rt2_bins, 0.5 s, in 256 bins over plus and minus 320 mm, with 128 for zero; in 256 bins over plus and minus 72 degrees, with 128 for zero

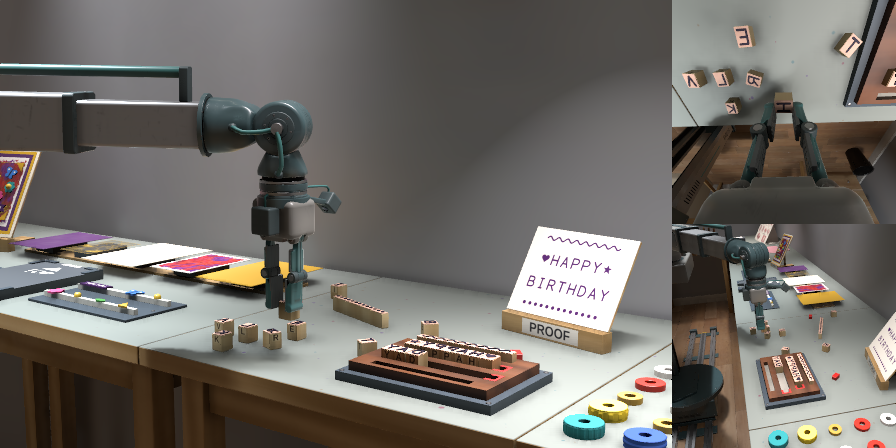R 430 -651 82, 0 1 -100, -1 -100 -1, 21. Base. Camera -551 -1499 381, 78 61 -15, 61 -79 0

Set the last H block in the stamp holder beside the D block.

0 134 71 128 129 127 228 226 128 128 128
